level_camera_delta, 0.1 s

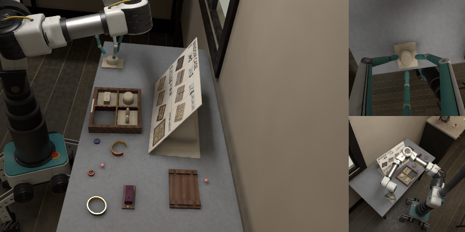R -202 821 1278, 0 100 0, -60 0 -80, 56, tips 0 -34 199, 30 17 199, -30 18 200. Base. Camera 1707, 8 68 73, 99 -12 0

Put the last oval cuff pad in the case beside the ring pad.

R500510501501500499501t500500500i499500500m500500500 B500500500
